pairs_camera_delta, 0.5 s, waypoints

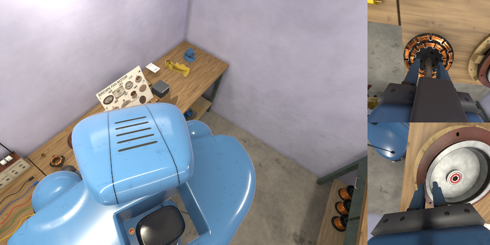R -411 232 1385, -16 54 82, -97 -22 -5, 22. L -625 382 1231, -11 55 83, 63 -61 49, 45. Base. Camera 1380, 11 -55 -83

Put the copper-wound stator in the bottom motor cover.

R: position x=+0 y=+1 z=+0 rotation rx=+0.2 ry=-0.6 rz=+0.4 | L: position x=+0 y=+0 z=+0 rotation rx=-0.3 ry=+0.3 rz=+0.6 grip=-45 | base forward=+0 left=+0 turn_left=+0.0
